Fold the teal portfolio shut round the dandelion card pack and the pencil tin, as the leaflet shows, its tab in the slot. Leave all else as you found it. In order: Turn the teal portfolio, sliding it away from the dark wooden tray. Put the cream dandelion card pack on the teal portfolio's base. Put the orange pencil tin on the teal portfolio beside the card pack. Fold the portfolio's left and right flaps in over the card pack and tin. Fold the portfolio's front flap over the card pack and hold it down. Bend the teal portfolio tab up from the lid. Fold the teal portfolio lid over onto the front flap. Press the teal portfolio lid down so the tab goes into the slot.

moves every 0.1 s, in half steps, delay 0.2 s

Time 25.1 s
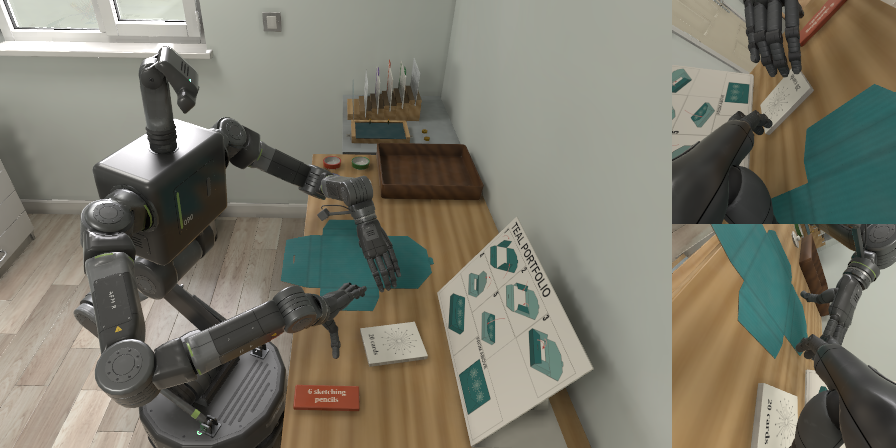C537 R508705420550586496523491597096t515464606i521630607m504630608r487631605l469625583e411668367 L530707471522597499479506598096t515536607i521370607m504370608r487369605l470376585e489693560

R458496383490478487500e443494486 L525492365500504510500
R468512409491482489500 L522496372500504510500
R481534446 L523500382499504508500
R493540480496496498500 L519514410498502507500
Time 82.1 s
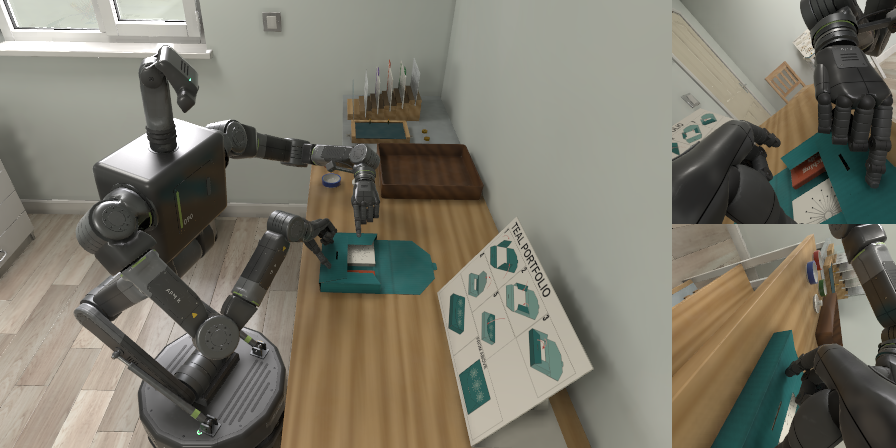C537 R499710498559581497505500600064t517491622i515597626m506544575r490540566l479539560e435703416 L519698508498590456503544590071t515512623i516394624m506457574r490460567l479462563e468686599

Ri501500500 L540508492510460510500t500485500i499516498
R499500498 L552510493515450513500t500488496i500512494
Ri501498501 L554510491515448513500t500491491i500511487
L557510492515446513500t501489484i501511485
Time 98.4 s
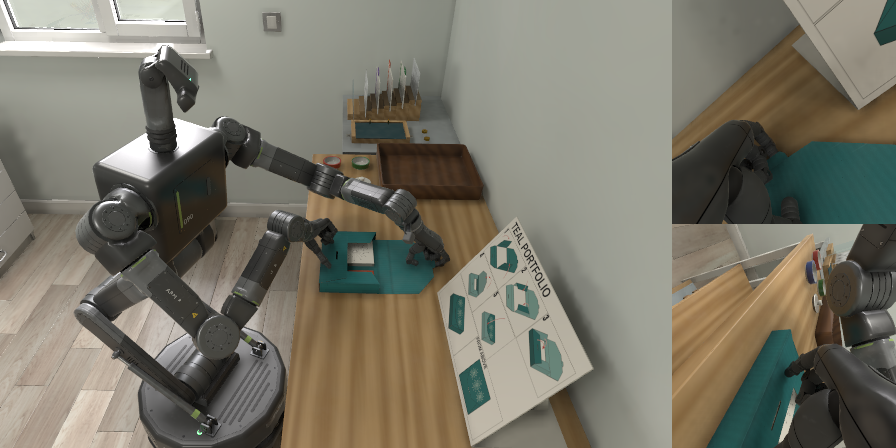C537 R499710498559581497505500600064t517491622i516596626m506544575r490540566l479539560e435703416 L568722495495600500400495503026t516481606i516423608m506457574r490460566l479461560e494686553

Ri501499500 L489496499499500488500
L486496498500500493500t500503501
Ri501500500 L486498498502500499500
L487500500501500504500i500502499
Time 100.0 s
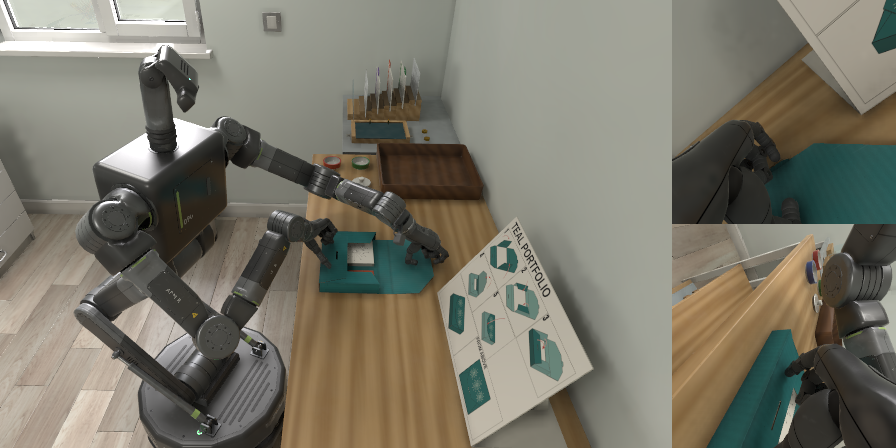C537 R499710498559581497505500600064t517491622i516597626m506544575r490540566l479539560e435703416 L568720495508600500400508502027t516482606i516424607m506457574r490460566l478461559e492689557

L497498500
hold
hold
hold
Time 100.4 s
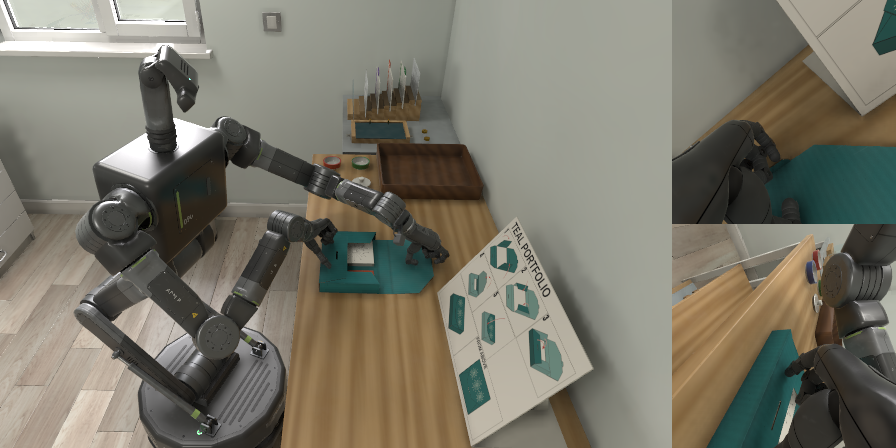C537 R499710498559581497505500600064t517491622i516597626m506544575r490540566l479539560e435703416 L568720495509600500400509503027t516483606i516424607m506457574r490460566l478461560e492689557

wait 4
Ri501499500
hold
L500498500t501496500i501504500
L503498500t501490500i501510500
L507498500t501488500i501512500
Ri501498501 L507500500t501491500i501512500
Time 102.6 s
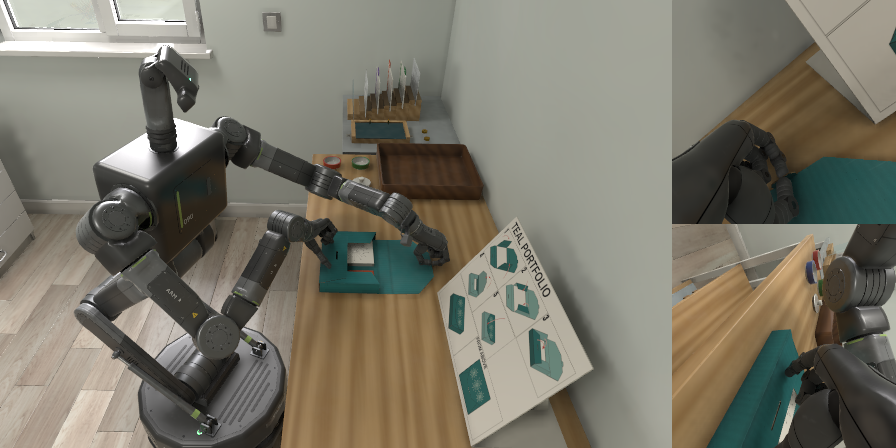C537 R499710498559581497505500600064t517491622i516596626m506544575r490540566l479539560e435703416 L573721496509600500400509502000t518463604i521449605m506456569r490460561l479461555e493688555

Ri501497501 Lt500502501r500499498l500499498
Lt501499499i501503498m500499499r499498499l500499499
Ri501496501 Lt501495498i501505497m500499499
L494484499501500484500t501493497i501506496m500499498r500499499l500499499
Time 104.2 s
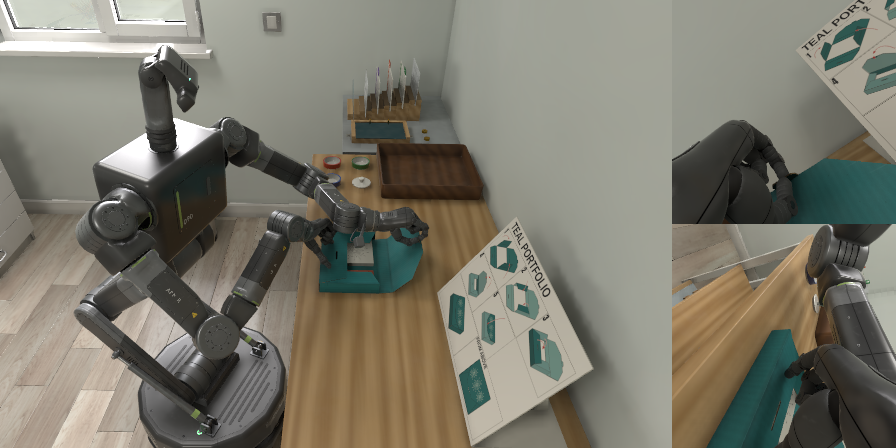C537 R499710498559581497505500600063t517491622i515595626m506544575r490540566l479539560e435703416 L563698496572570498430572501000t518462605i519450607m506455563r490457556l478458551e482696570

hold
Ri501499501
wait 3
Ri501500500
Ri501501499
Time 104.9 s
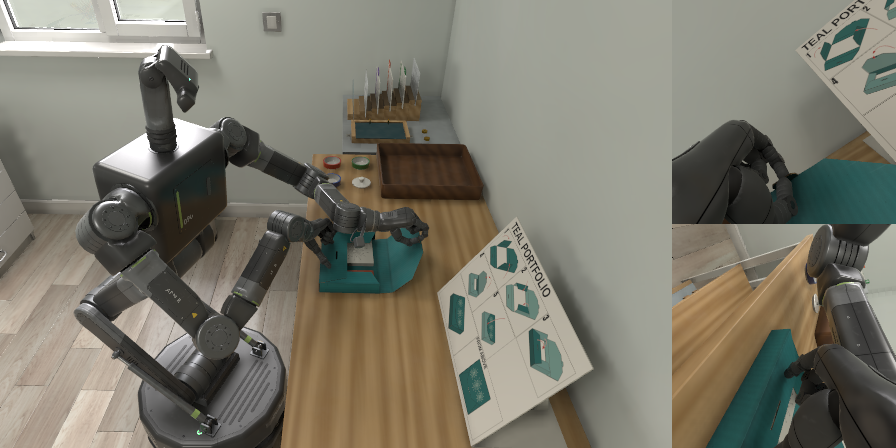C537 R499710498559581497505500600063t517491622i516595627m506544575r490540566l479539560e435703416 L563698496572570498430572501000t518462605i519450607m506455563r490457556l478458551e482696570

Ri501502499
Ri501503499
hold
Ri501502500
Ri501500500
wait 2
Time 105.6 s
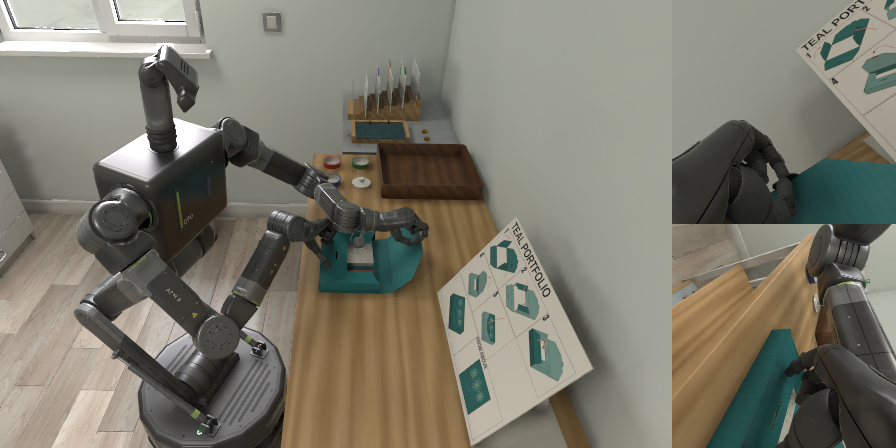C537 R499710498559581497505500600064t517491622i516597626m506544575r490540566l479539560e435703416 L563698496572570498430572501000t518462605i519450607m506455563r490457556l478458551e482696570

Ri501499501
Ri501498501
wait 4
Lt501494498i502510493
hold
hold
Ri501499500
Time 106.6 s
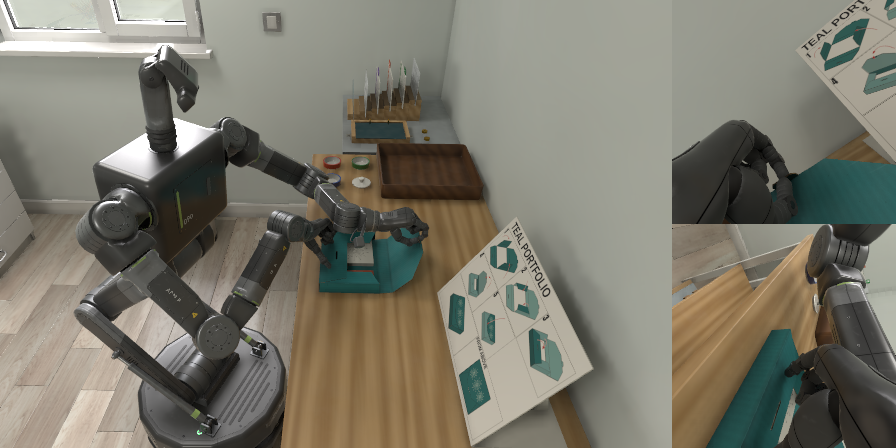C537 R499710498559581497505500600064t517491622i516596626m506544575r490540566l479539560e435703416 L563698496572570498430572501000t518462605i519450607m506455563r490457556l478458551e482696570

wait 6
Ri501498501
hold
hold
hold
hold
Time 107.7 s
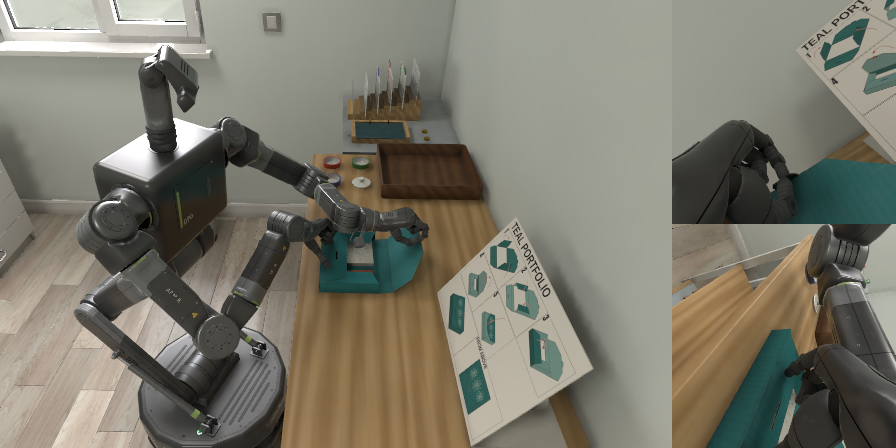C537 R499710498559581497505500600064t517491622i515596626m506544575r490540566l479539560e435703416 L563698496572570498430572501000t518462606i520450608m506455563r490457556l478458551e482696570

Ri500499500
hold
Ri501500500
Ri501500500
hold
Ri501500500
hold
Ri501501500
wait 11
Ri501501499
hold
hold
hold
Ri500500501 L496498498502500499500
Ri500499501
Ri501498501
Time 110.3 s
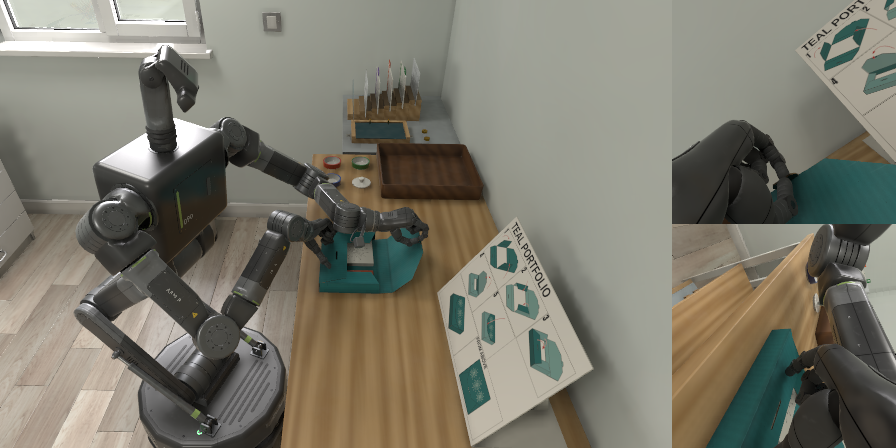C537 R499710498559581497505500600064t517491622i516597625m506544575r490540566l479539560e435703416 L563698496572570498430572502000t518462606i520450607m506455563r490457556l478458551e482696570

Ri501497501
hold
hold
hold
Ri501498500
Ri501499500
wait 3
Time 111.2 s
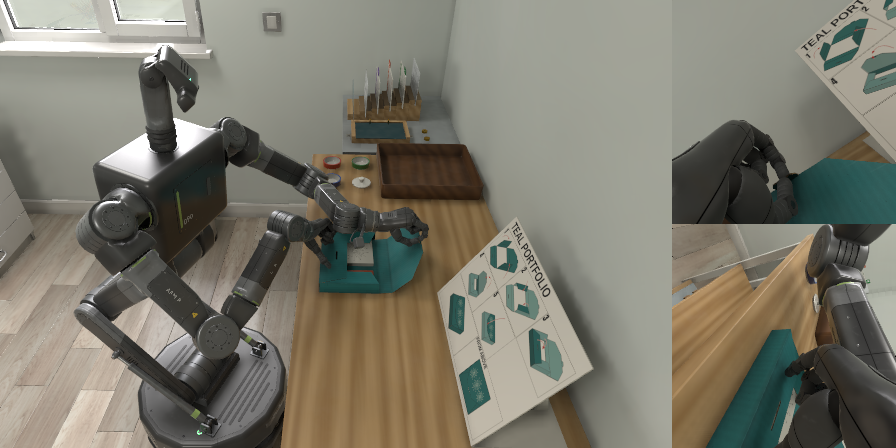C537 R499710498559581497505500600064t517491622i515597626m506544575r490540566l479539560e435703416 L563698496572569498431572502000t518462606i520450608m506455563r490457556l478458551e482696570

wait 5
Ri501498500
hold
Ri501498501
hold
Ri501497501
hold
hold
Ri501498500
hold
hold
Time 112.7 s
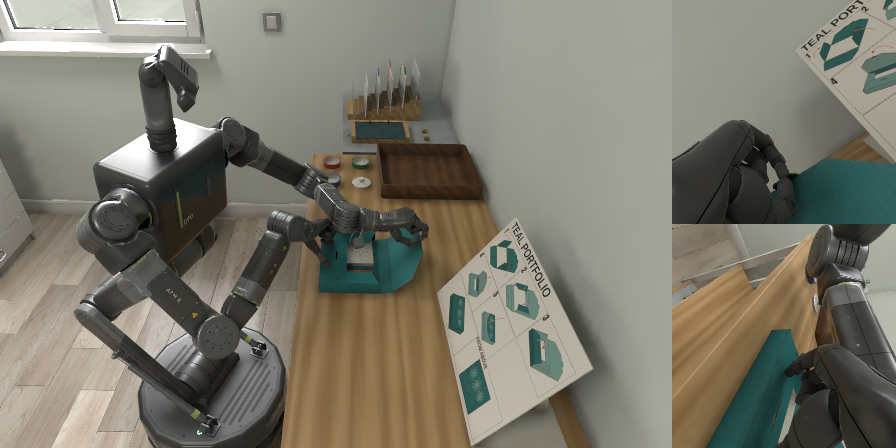C537 R499710498559581497505500600064t517491622i515596626m506544575r490540566l479539560e435703416 L563698496572569498431572502000t518462606i520450607m506455563r490457556l478458551e482696570

Ri501498501
Lt501495498i502510492
Ri501497501
hold
Ri501498500
hold
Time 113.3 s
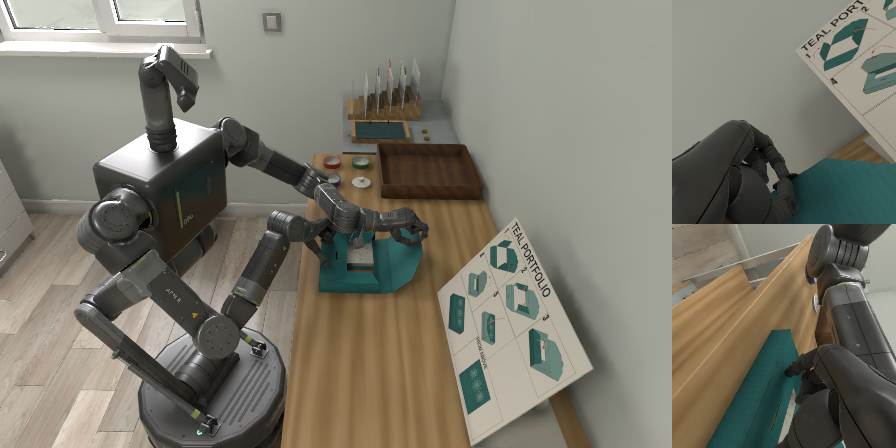C537 R499710498559581497505500600064t517491622i515596626m506544575r490540566l479539560e435703416 L563698496572569498431572502000t518463606i520450607m506455563r490457556l478458551e482696570

Ri501499500
hold
Ri501498501
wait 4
Ri501499500
hold
Ri501500500
hold
hold
hold
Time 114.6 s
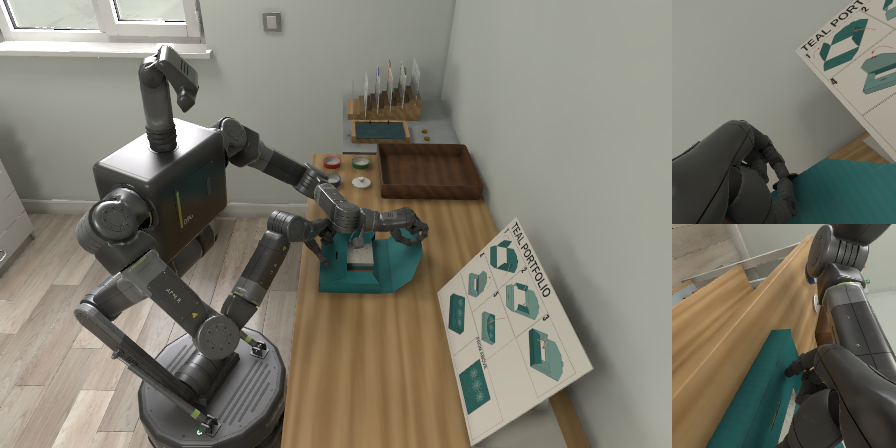C537 R499710498559581497505500600064t517491622i516596626m506544575r490540566l479539560e435703416 L563698496572569498431572502000t518463606i519450607m506455563r490457556l478458551e482696570

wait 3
Ri501500500
hold
Lt501495498i502509493
Lt500498499i501504497
Lt500501500i500499500
hold
Lt500502500i499498500
Lt500503500i499498500
Lt500504500i499496500
Lt500509501i499488500m500500502r500502504l501502503
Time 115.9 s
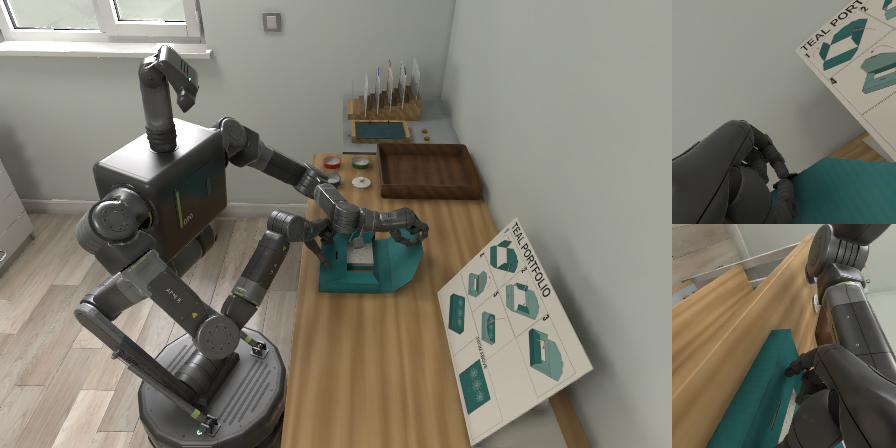C537 R499710498559581497505500600064t517491622i515596626m506544575r490540566l479539560e435703416 L563698496572570498431572502000t518464606i519448608m506455563r490457556l478458551e482696570

Lt499514500i498483500m500501507l500501503
Lt498515502i498481500m500500506r500502507l501502505
Lt496515508i497481503m500500506r500500504l500501503
Lt498516514i498483510m500500505r500500504
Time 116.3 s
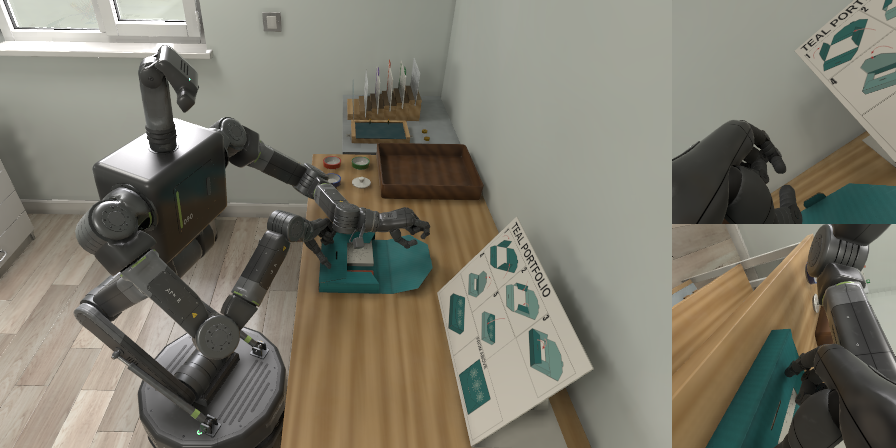C537 R499710498559581497505500600064t517491622i515596626m506544575r490540566l479539560e435703416 L563698496572569498431572502011t518473606i518438608m506456565r490459559l478459553e482696570

Lt498511512r500500502l500500502
Lt500506504m500501503r500500502
Lt498500499i500499502r500500502
L497498500500502500500t499499498m500500501l500500502
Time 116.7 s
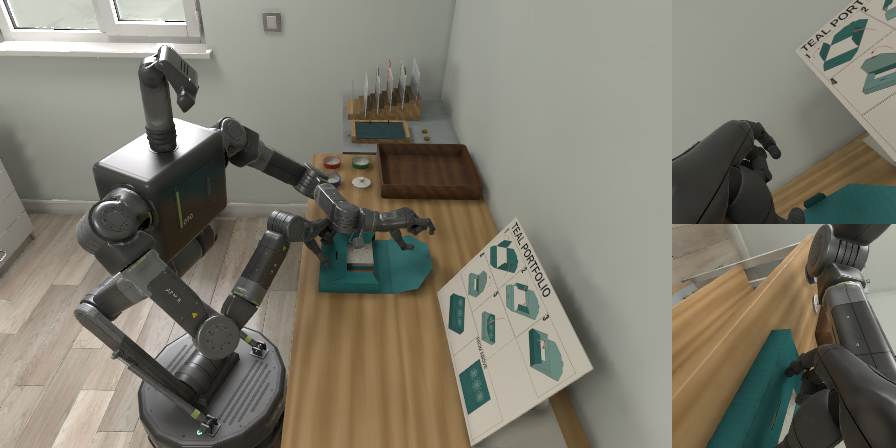C537 R499710498559581497505500600064t517491622i515596626m506544575r490540566l479539560e435703416 L563698496572569498431572502041t515492619i515415616m506456573r490459564l478460556e482696570

L497498500502504499500t501499498r500501501
L498496504505520496500r500501501
L497496510511542491500e490458579
L499496516514558489500l501501501e486440599
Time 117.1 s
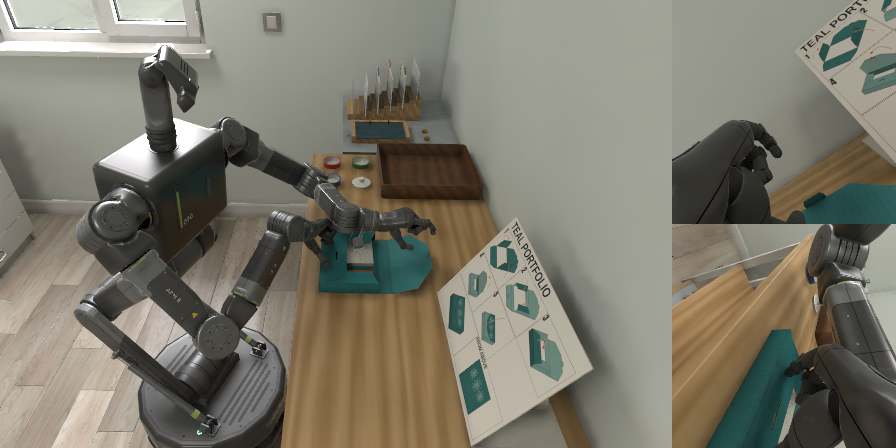C537 R499710498559581497505500600064t517491622i515596626m506544575r490540566l479539560e435703416 L563698496572569497431572503041t514492618i515414618m506457574r490459566l478460559e482696571

L501498517516564488500e484436593
L501498514516564488500e483440576
L503496513516564488500
L503496513516564488500
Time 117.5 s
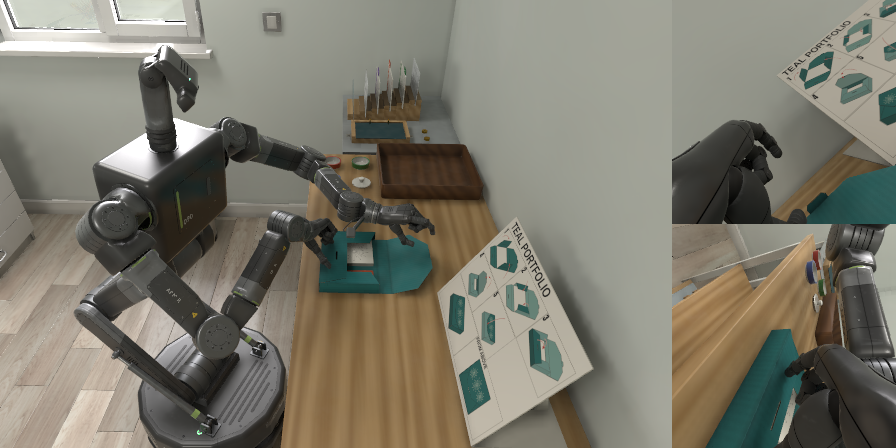C537 R499710498559581497505500600064t517491622i515596626m506544575r490540566l479539560e435703416 L563697498573565479442575532041t515491617i515414618m506456574r490460566l479461560e480687587

L504496515516566488500
L504496515516564488500
L505494514516564488500
L504496512517564489500
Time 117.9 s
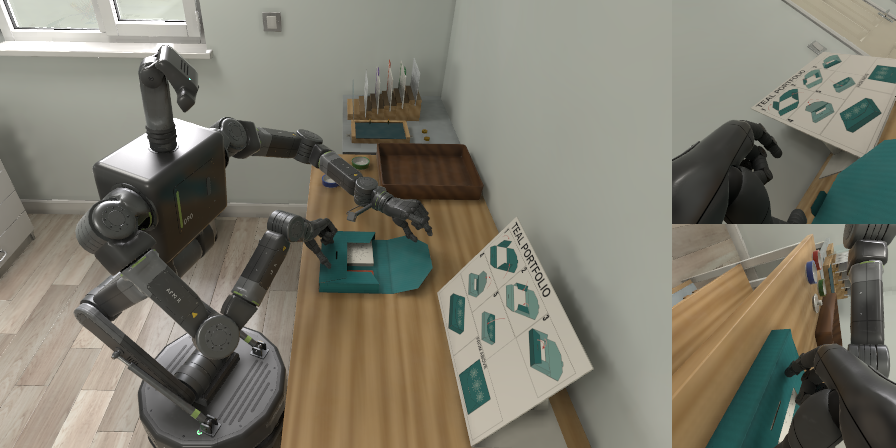C537 R499710498559581497505500600064t517491622i516596626m506544575r490540566l479539560e435703416 L564697499563563455469574560041t515491617i515414618m506456574r490460566l479461560e478678596

L504496512517564489500
L504500515514560492500
L506504521514554495500
L507522532511540501500
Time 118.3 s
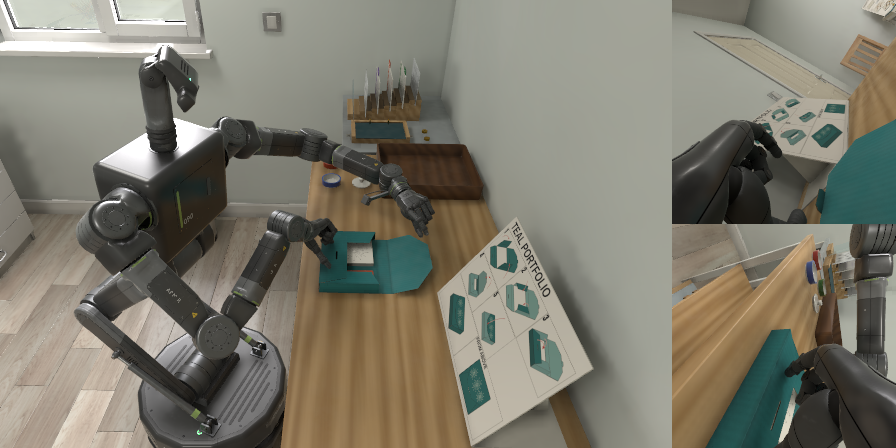C537 R499710498559581497505500600064t517491622i516596626m506544575r490540566l479539560e435703416 L565697502545565438506567574041t515491617i515414618m506456574r490460566l479461560e483675591

L508542547505522509500
Ri500499500 L506558541504508512500
L501564522503500508500
L498552494
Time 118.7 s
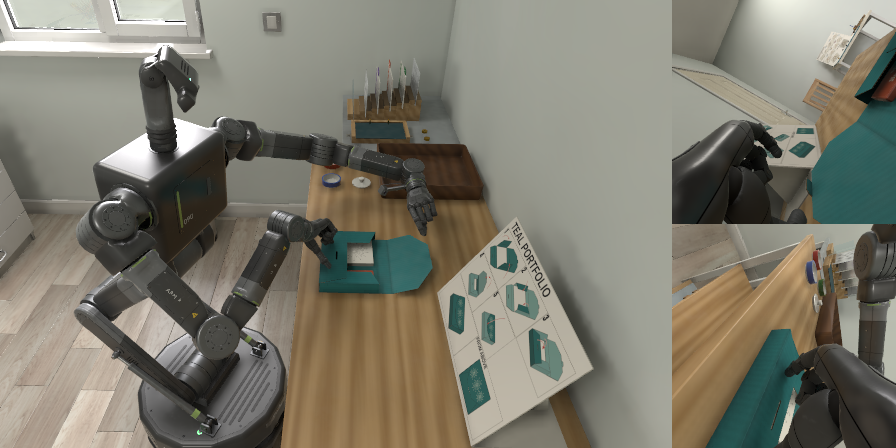C537 R499710498559581497505500600064t517491622i516597626m506544575r490540566l479539560e435703416 L566701508527569432527562574041t515491617i515414618m506456574r490460566l479461560e491674581

L495534474501500502500
L496510462500500500500
Ri501498501 L493494458497500500500
L487474470494502499500
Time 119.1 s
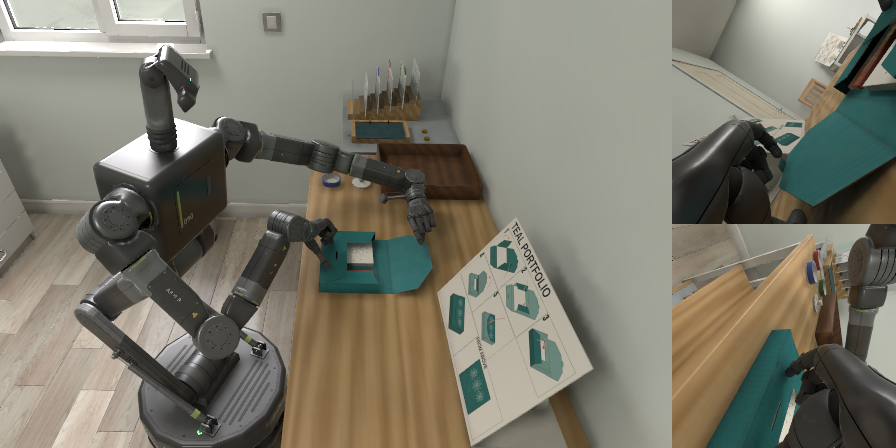C537 R499710498559581497505500600064t517491622i515596626m506544575r490540566l479539560e435703416 L566712509524570433525562574041t515491617i515414618m506456574r490460566l479461560e492677576

L481452485493504500500
L470438498493502500500
L453432501
Ri501499500 L436432502497500500500
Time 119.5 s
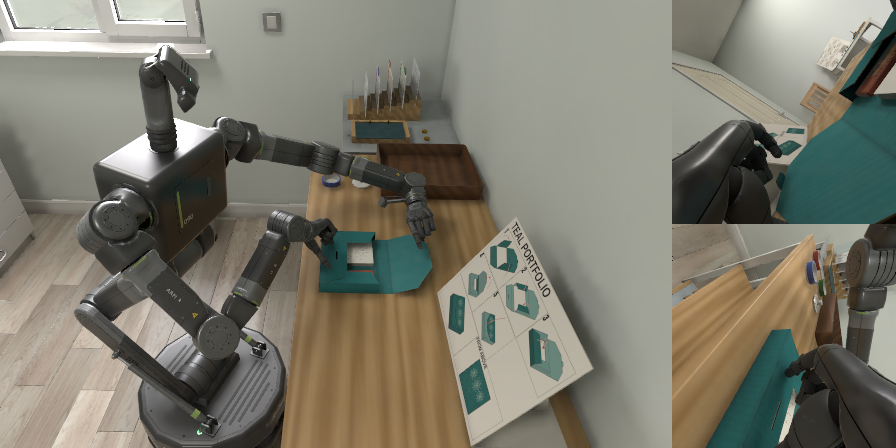C537 R499710498559581497505500600064t517491622i515596626m506544575r490540566l479539560e435703416 L564708503523568431526565572041t515492617i515414618m506456574r490460566l479461560e492677576

L423430501
Ri502500500 L413436501t501501501
L404444500
L397458501
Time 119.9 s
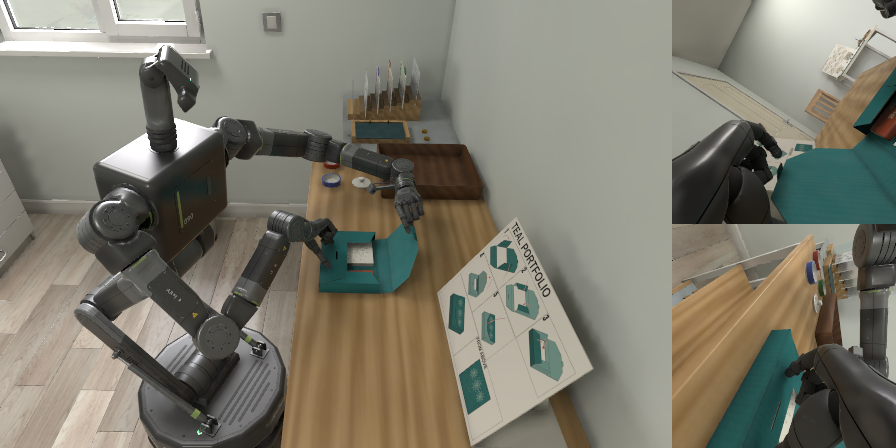C537 R499710498559581497505500600064t517491622i515596626m506544575r490540566l479539560e435703416 L553695503523567429526566571041t514491617i515414618m506456574r490460566l479461560e485673591

Ri501500500 L393474502t501500500
L397492501
L409506500
L436508499
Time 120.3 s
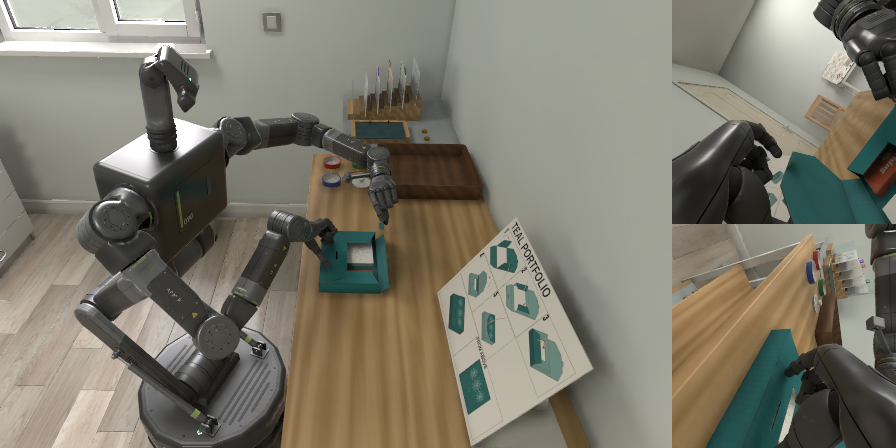C537 R499710498559581497505500600064t517491622i516596626m506544575r490540566l479539560e434703416 L533687504523567429526566571042t514493618i515414618m506456574r490460566l479461560e474665605

Lt501499500
L493500498t501499499
hold
hold
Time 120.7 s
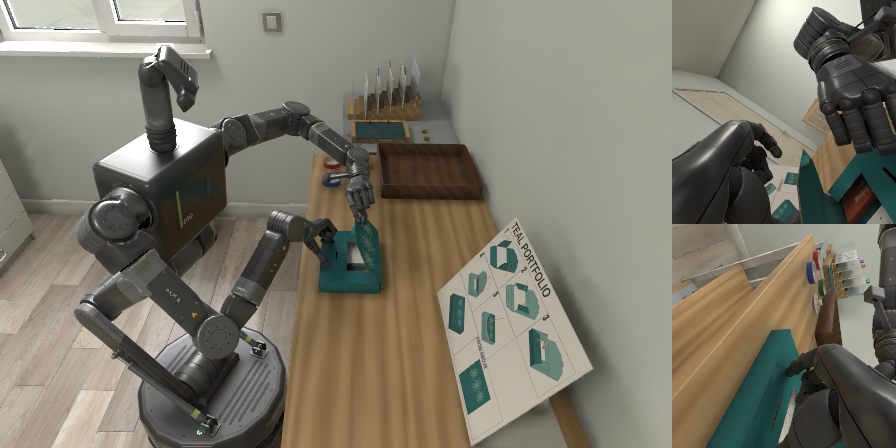C537 R499710498559581497505500600064t517491622i515596626m506544575r490540566l479539560e434703416 L520688504523567429526566570042t515492618i515414618m506456574r490460566l479461560e467660611

Ri501499500
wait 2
Ri501498501
hold
Lt502500501
hold
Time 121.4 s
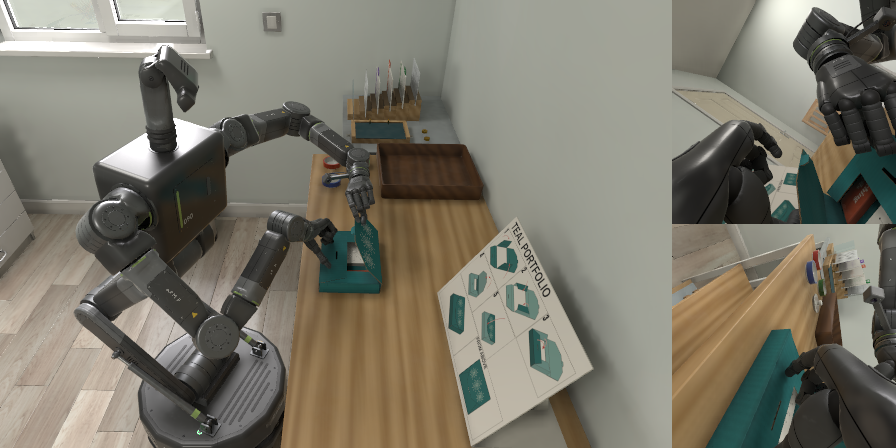C537 R499710498559581497505500600064t517491622i515596626m506544575r490540566l479539560e435703416 L520688504522567429526566570041t515491617i515414618m506456574r490460566l479461560e468660611

hold
Lt501501500
Lt500501500
hold
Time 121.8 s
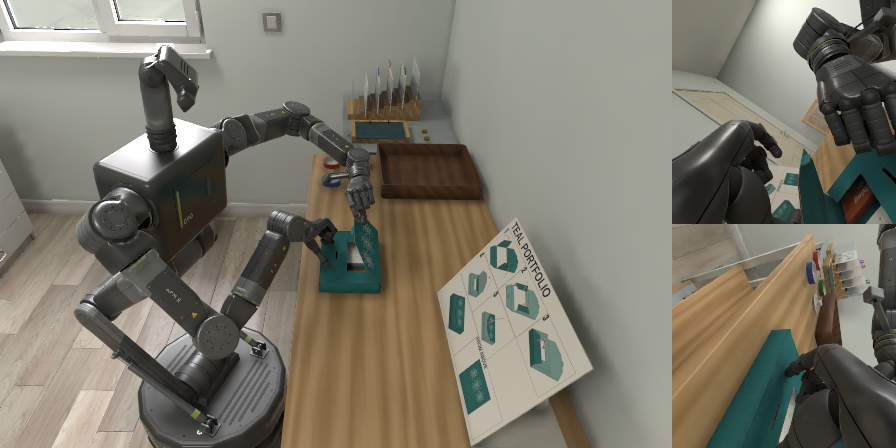C537 R499710498559581497505500600064t517491622i515596626m506544575r490540566l479539560e434703416 L520688504522567429526566570041t516492617i515414618m506456574r490460566l479461560e468660611

hold
Ri502499500
hold
Ri502500500
Ri501500500 Lt500501500
hold
Ri501499500
hold
Ri501498501
hold
Ri501497501
hold
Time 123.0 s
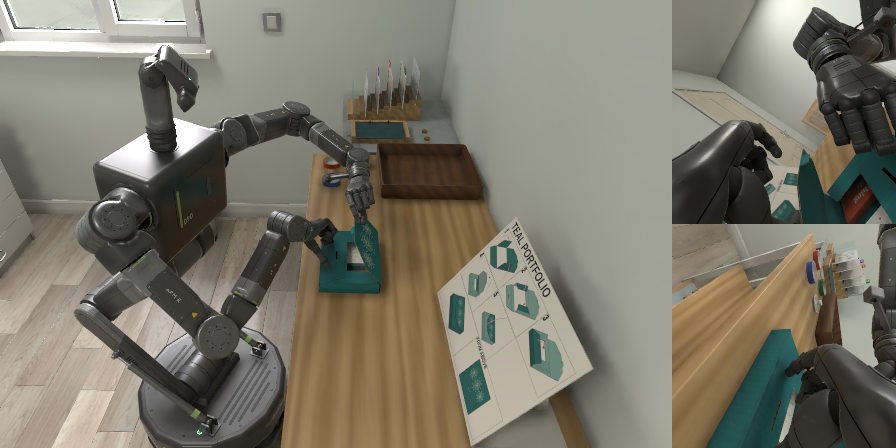C537 R499710498559581497505500600064t517491622i516596626m506544575r490540566l479539560e435703416 L520688504522567429526566570041t515492617i515414618m506456574r490460566l479461560e468660611

hold
Ri501498500 Lt500500499
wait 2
Ri501498501
hold
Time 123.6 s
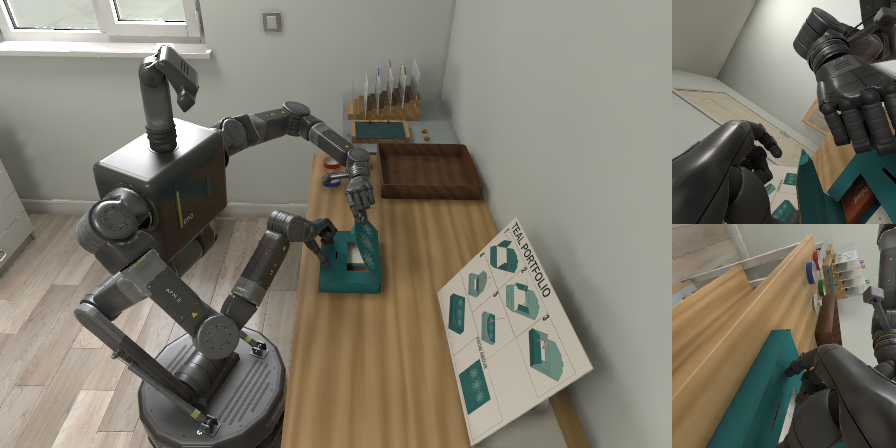C537 R499710498559581497505500600064t517491622i515596626m506544575r490540566l479539560e434703416 L520688504522567429526566570041t515492617i515414618m506456574r490460566l479461560e468660611

Ri501497501 Lt501500501
hold
hold
Ri501498500
Ri501499500
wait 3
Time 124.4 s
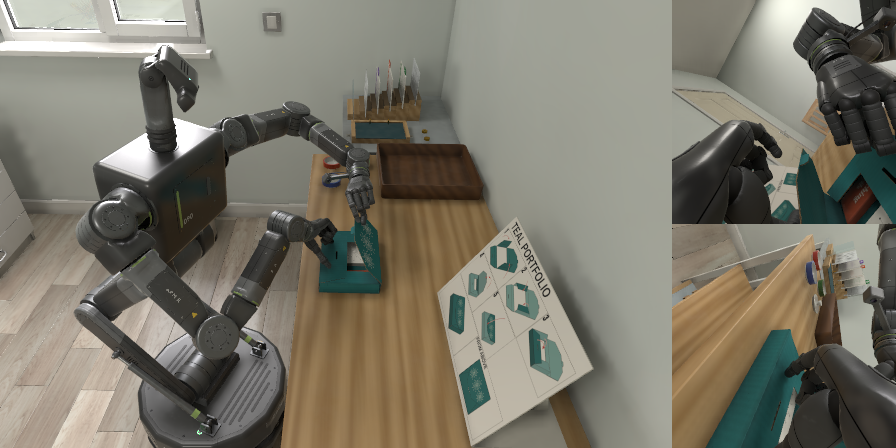C537 R499710498559581497505500600064t517491622i516596626m506544575r490540566l479539560e434703416 L520688504522567429526566570041t515492617i515414618m506456574r490460566l479461560e468660611

hold
Ri502498501
hold
hold
hold
Ri501498500
Lt501501500
Ri501499500
hold
hold
Ri501498501
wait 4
Ri501499500 Lt500500499
Ri501500500
hold
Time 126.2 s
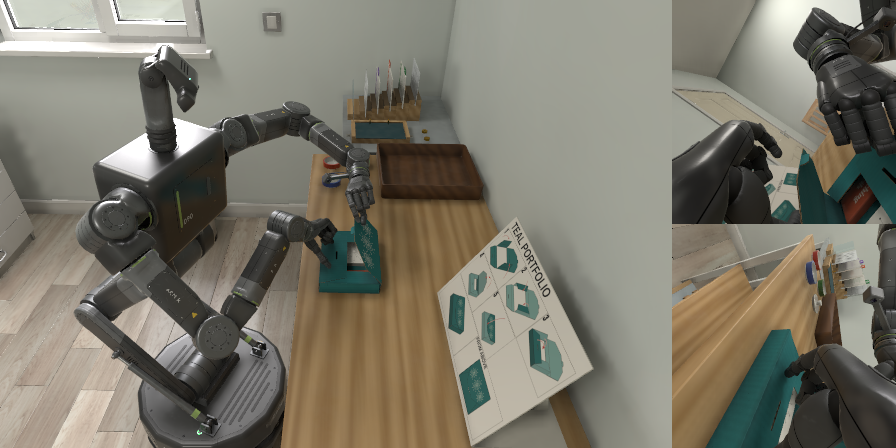C537 R499710498559581497505500600064t517491622i516596626m506544575r490540566l479539560e434703416 L520688504522567429526566570041t515492617i515414618m506456574r490460566l479461560e468660611

Ri501500500
Ri501501500
Lt501500501
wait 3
Ri501502499
hold
hold
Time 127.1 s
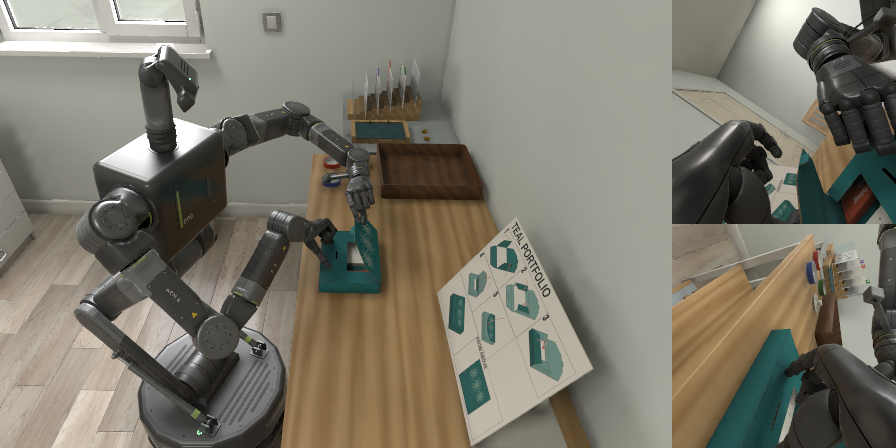C537 R499710498559581497505500600064t517491622i515596626m506544575r490540566l479539560e434703416 L520688504522567429526566570041t515492617i515414618m506456574r490460566l479461560e468660611

hold
L486510498500500523500
Ri501500500 L472522499500500543500
Ri501499501 L469532499501500550500
